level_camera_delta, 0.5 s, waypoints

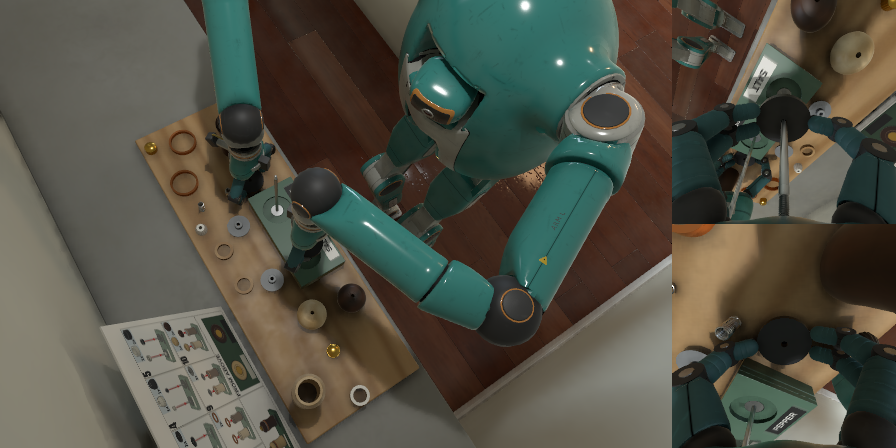R -89 995 451, 0 100 0, 39 0 92, 52, tips 0 -35 132, 12 34 133, -12 34 133. L 30 899 288, -1 100 0, -46 0 -89, 48, tips 0 33 131, 12 -31 132, -12 -33 132. Base. Camera 1010, 8 94 34, 100 -9 0

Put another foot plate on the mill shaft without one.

R500500500500500500496t500502499i500498500m500499499 L500501499500500500505t500503504i500497505m500497505
